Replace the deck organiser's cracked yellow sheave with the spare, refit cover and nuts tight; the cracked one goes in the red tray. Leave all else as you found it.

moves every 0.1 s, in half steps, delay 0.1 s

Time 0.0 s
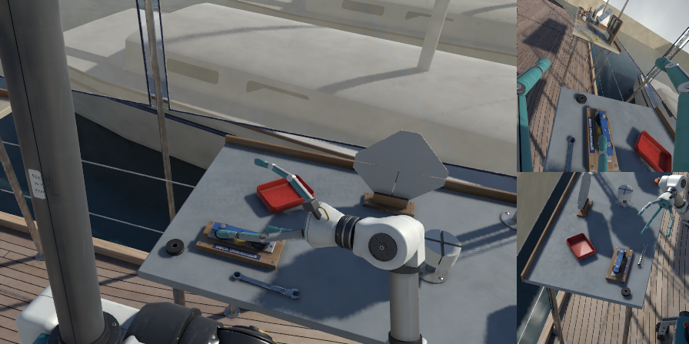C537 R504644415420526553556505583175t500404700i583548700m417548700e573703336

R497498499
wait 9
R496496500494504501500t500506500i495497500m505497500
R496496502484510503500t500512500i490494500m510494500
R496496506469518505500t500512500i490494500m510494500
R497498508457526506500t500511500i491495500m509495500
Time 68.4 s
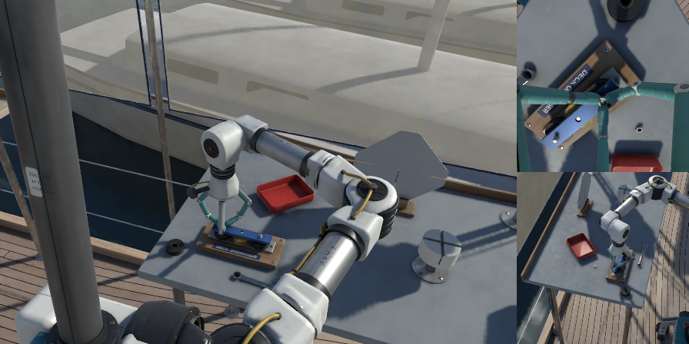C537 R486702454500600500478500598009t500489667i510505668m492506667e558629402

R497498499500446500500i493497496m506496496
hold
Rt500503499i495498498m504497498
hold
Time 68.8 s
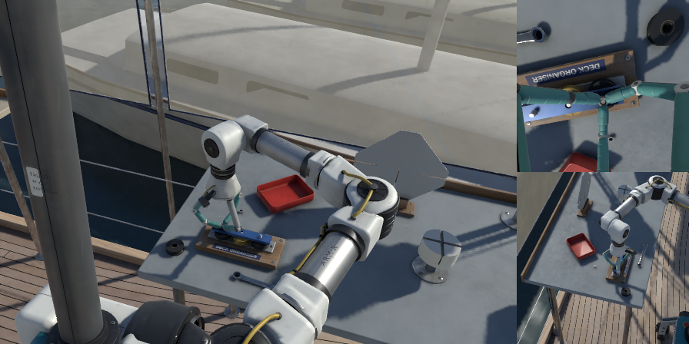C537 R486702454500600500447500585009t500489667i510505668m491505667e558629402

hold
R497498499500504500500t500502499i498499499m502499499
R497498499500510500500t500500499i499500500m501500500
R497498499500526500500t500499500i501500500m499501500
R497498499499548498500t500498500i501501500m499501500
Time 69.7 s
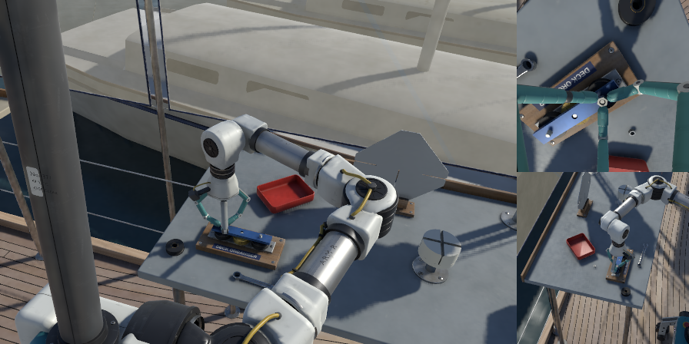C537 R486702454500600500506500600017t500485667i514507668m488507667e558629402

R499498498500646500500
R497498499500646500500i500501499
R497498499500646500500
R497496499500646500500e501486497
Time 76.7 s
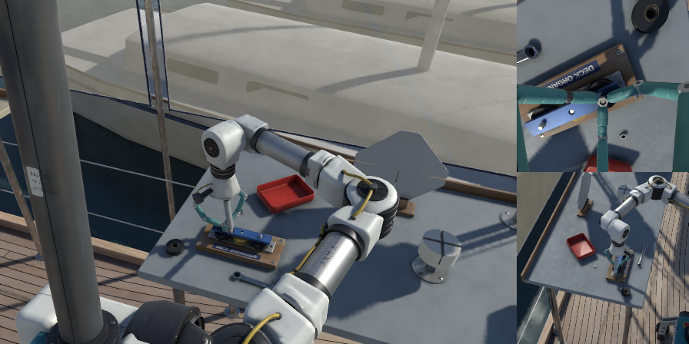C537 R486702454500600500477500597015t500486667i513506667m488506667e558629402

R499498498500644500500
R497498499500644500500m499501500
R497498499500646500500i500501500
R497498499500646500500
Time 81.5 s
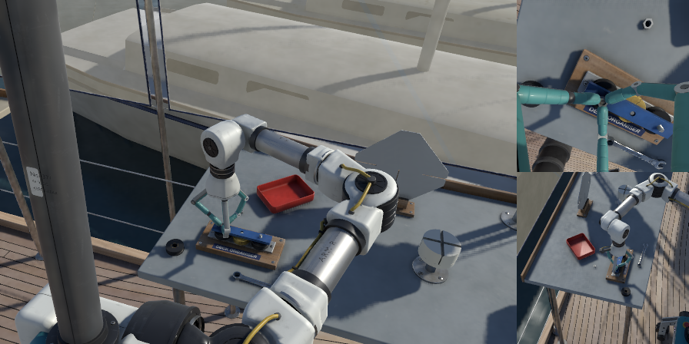C537 R486701454500600500598500480009t500489666i510505667m490505667e557625402

R498498501500354500500e501514502
R497498499500354500500
R497498499500354500500
R497498499500354500500
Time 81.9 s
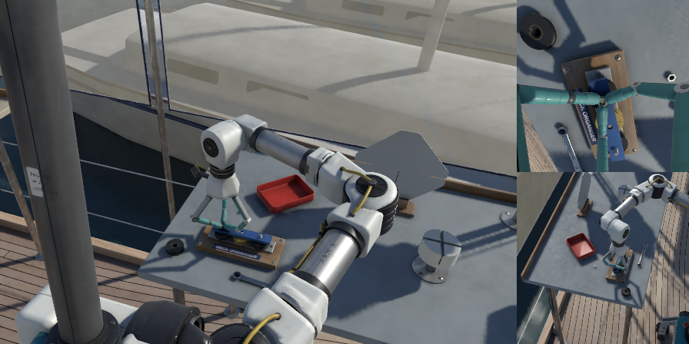C537 R486701454500600500580500560009t500489666i510505667m490505667e558627402

R499498498500354500500e502508499
R499498498500354500500
R499496498500354500500
R497498499500362500500
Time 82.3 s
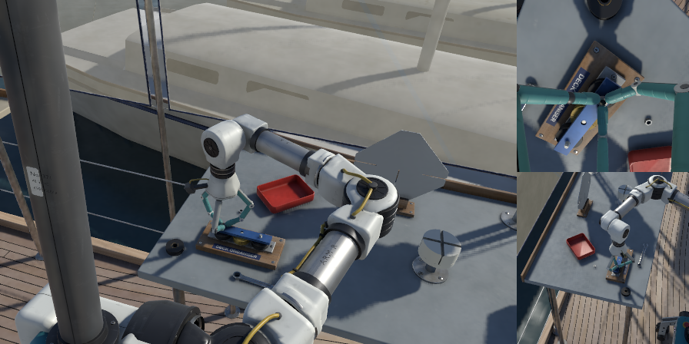C537 R486701454500600500499500600009t500489666i510505667m491505667e558629402

R497494499500402500500
R497492499500446500500
hold
Rt500502499i495499497m504498497
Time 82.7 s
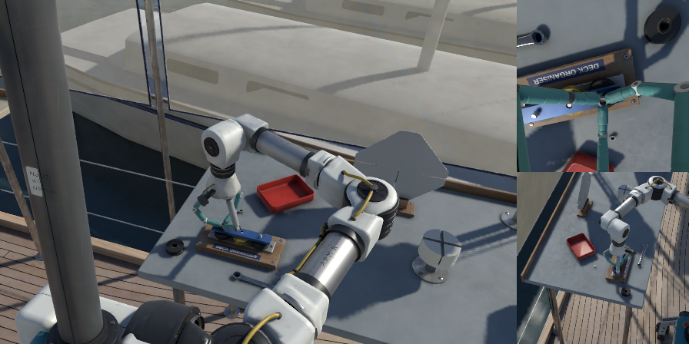C537 R486701454500600500449500586009t500489666i510505667m491505667e558630402

hold
hold
R497482499
R496470506500506500500
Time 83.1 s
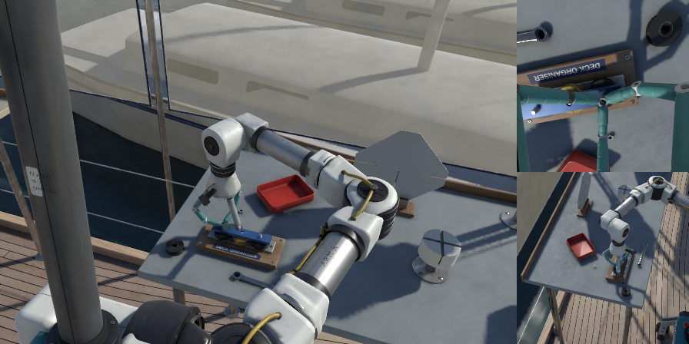C537 R486701454500600500447500585009t500489666i510505667m491505667e558630402

R491466537500536500500
R484476575499570498500
R474490613499604498500e423490548
R471502634499622498500e406496554
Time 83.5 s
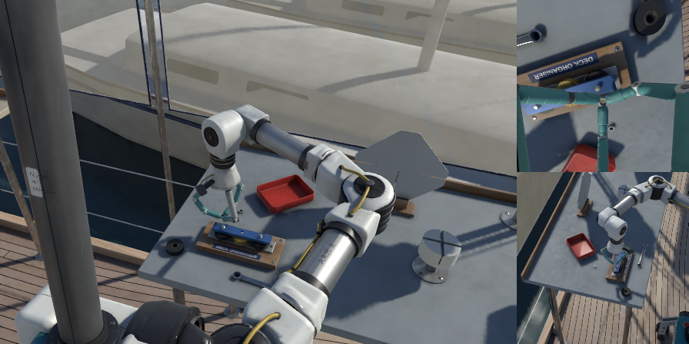C537 R484696461500600500468500595009t500489666i510505667m491505667e551627406

R472516636502630499500t500503499m505497497e398504555
R475530623502624499500i494498497
R483556587504600498500t500504498m506496496
R490576546504572498500i494497497
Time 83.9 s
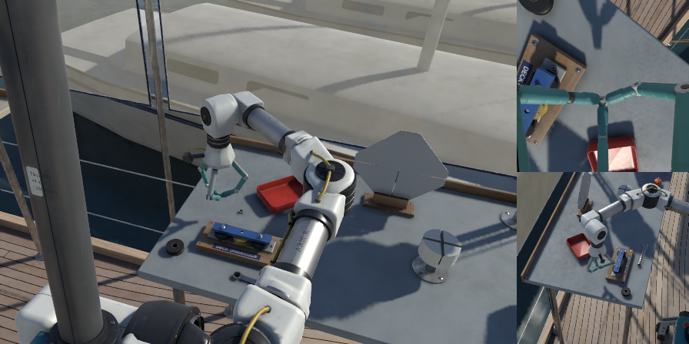C537 R480698481500600499531501595009t500489667i510505667m491505667e538628413

R496580515504540498500
R499568503t500503499i495498497m505497497
R497548499t500502500i495499498m504498498
R497532499
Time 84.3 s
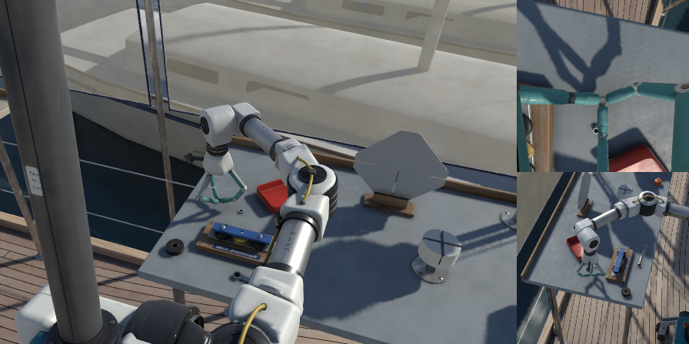C537 R480712487500600500560500580009t500489666i510505667m491505667e533635416

Rt500502499
hold
hold
hold
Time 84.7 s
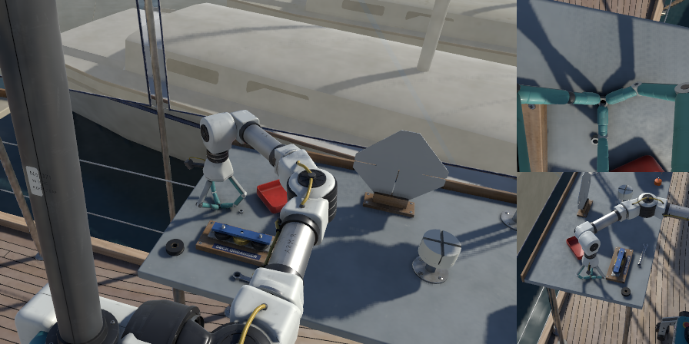C537 R479715487500600500560500580009t500489667i510506667m491505667e533636416

R499500498500502500500
Rt500501500i498499499m502499499
R499498498t500500501i499500500m501500500
R499494498500500500500t500499500i501500500m499500500
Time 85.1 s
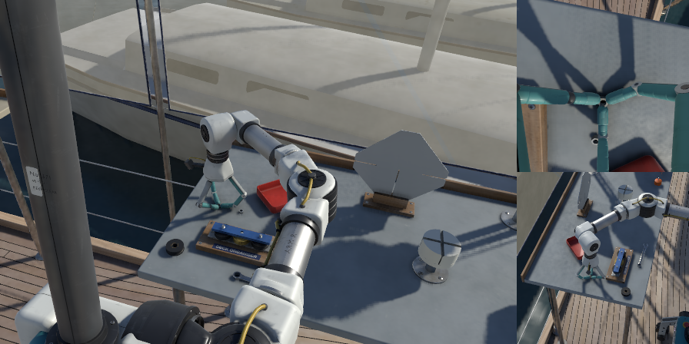C537 R480715487500600500560500580009t500489666i510506667m490506667e533636416

R497490499t500498500i501501500m499501500
R497476499500502500500t500497500i502501500m498501500
R497452497500506500500t500497500i503502500m497502500
R498420496500518500500t500496500i504502500m496502500
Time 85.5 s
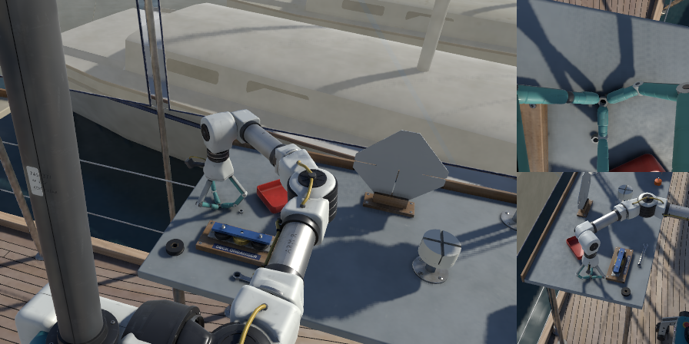C537 R480713487500600500561500579014t500487667i512507667m489507667e533635416

R501388493500534500500
R514378472499558498500t500498501
R533392437500578496500
R554422401500594496500
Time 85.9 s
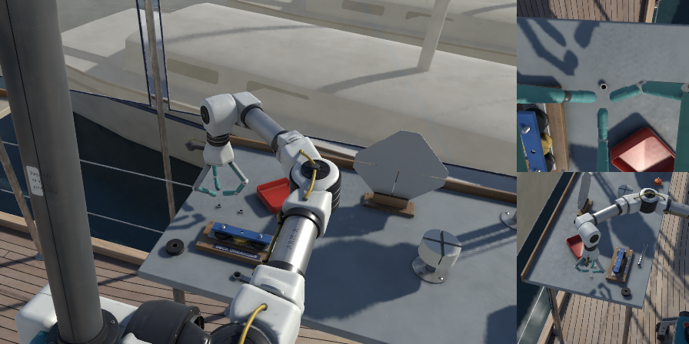C537 R481696485500600500577500564021t500483667i515509668m485508667e537625413

R567450377500598496500
R572468368500600496500e614470426
R573478366499598494500e604474424
R563484379499588494500e589478426
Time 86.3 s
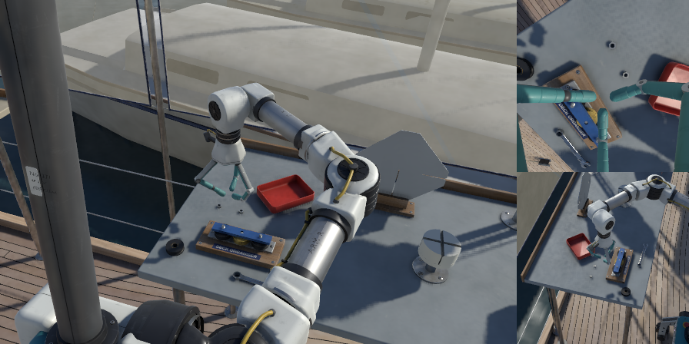C537 R492687466503600501599497514022t500483668i515509668m485508667e556619401

R552486402498572496500
R533490432498550496500
R517494464
hold
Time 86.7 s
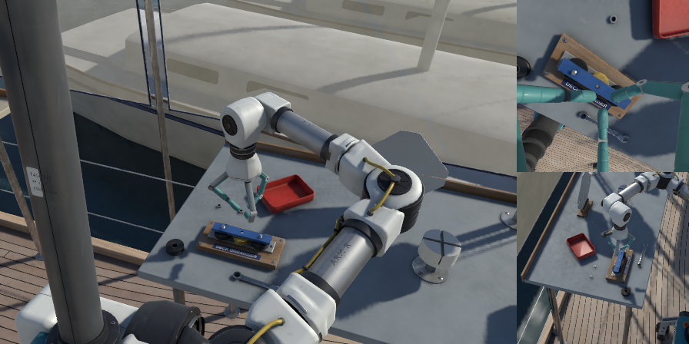C537 R501685450505600500597495474022t500483668i515509668m485508667e565616393

hold
hold
Ri500500501m499500501
Rt500490510i508504510m492505510
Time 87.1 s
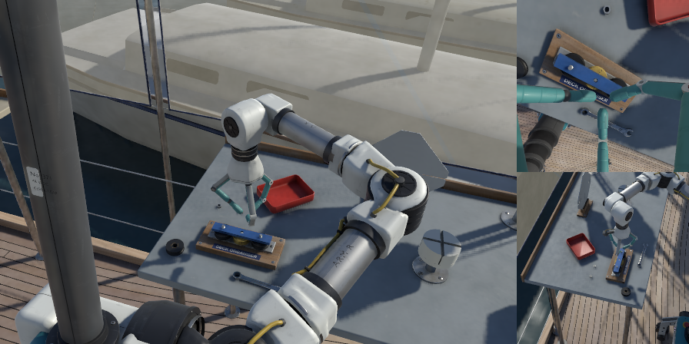C537 R501685449505600499596495472022t500483668i515509668m485508668e565616393

R497498499500502500500t500466526i528516526m472516526
Rt500439531i552530531m448530531
Rt500440520i557533520m443533520
R497498499500500500500
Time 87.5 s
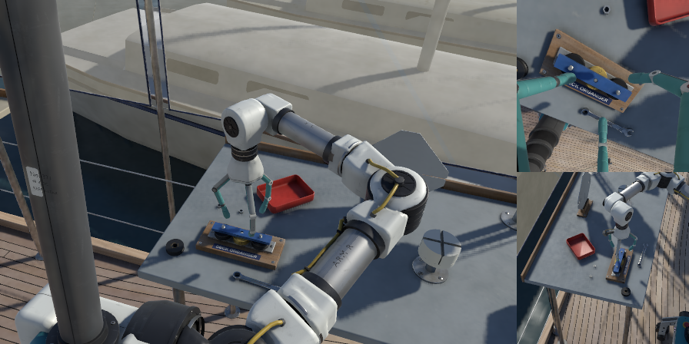C537 R501685449505600498596495471141t500423701i566538701m434538701e565616393

Rt500481499i517510499m483510499
hold
hold
Rt500493497i502501498m498501498
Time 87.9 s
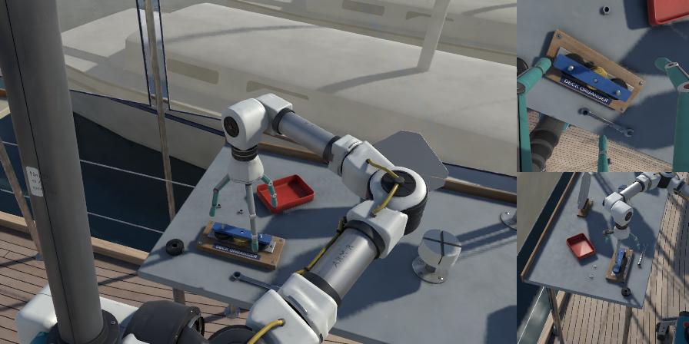C537 R501685449505600498596495472175t500404700i583548700m417548700e565617393

Rt500493497i494497502m506497502
Ri493496503m507496503
Ri493496503m507496503
Rt500499500i493496502m507496502
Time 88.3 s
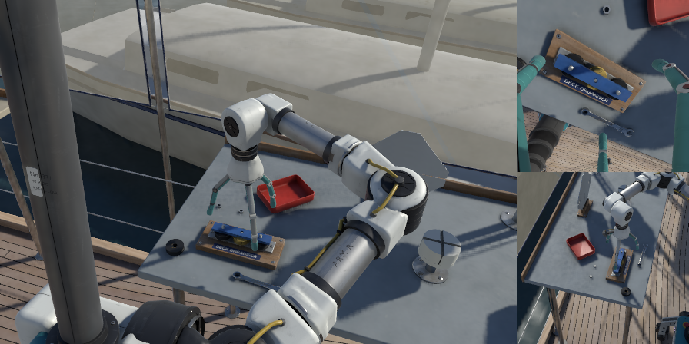C537 R501685449505600498596495472175t500397697i577545702m423545702e565617393

Ri493496502m507496502
Ri493496502m507496502
Ri493496502m507496502
Ri493496502m507496502
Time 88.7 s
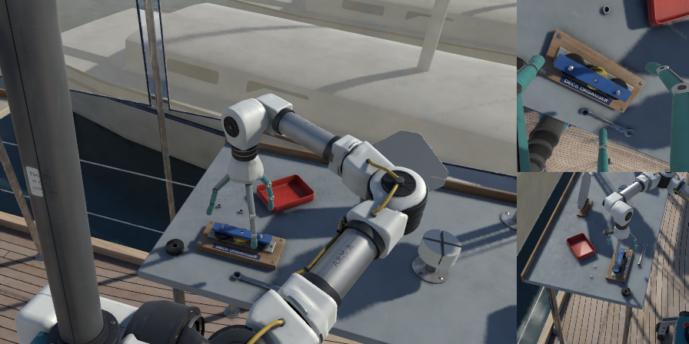C537 R501685449505600498596495472163t500396697i569540704m431540704e565617393

Ri493496502m507496502
Ri493496501m507496501
Ri493496501m507496501
Ri493496501m507496501
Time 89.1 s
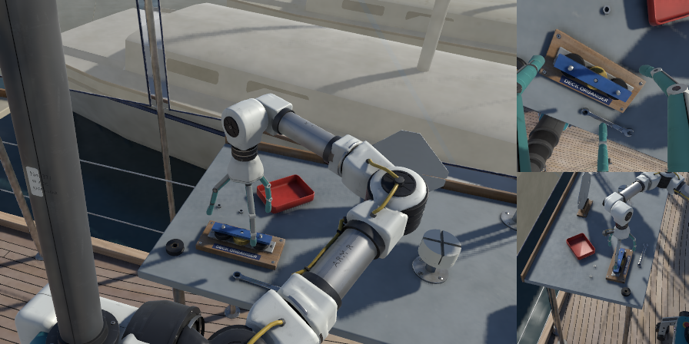C537 R501685449505600498596495472149t500396697i560535706m440535706e565617393

Ri493496501m507496501
R497504499i488493501m512493501
R497518499i489494500m511494500
R497530497i491495500m509495500
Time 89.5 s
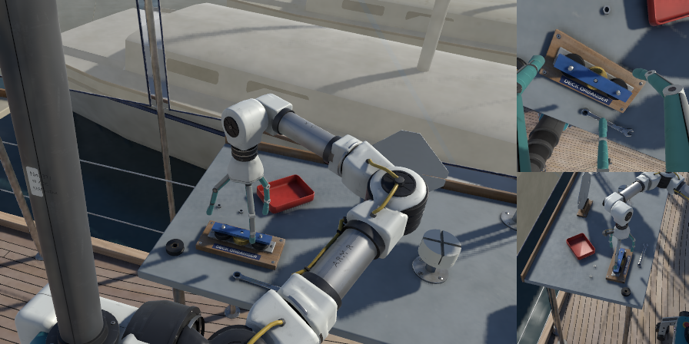C537 R501686449505600498596495472131t500396697i548528707m452528707e565617393

R497538497i494496499m507496499
R497538497i494496499m506497499
R497534497m505497498
R497528499i495497498m505497498
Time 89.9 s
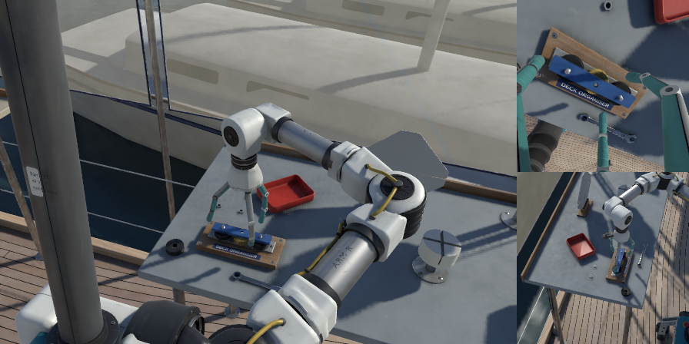C537 R501693449505600498596495472119t500396697i541523706m460523706e566620394

R497524499i495497498m505497498
R497516499i496498498m505497498
R497510497i495497498m505497498
Ri495497498m505497498
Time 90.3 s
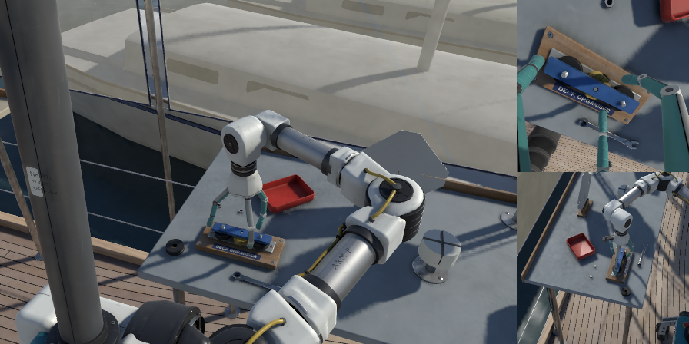C537 R501696449505600498596495472110t500396697i536521704m465520703e566622394

Ri495497498m505497498
Ri495497497m505497497
Ri496498498
Rt500506502i491495498m510494499
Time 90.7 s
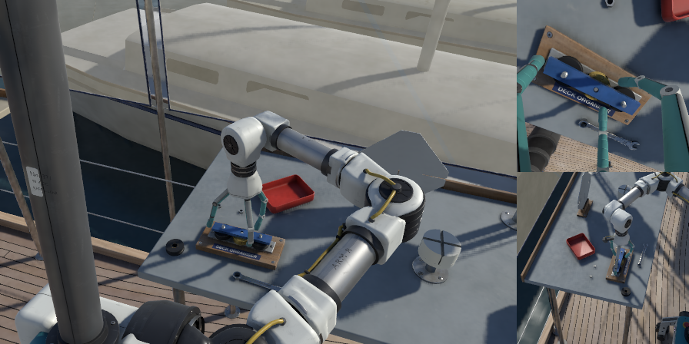C537 R501697449505600498596495472099t500396697i528516700m472516700e566622394

Ri491495500m508495501
Ri491495501m508495501
Rt500502501i491495500m509495500
Rt500503502i490494500m510494499
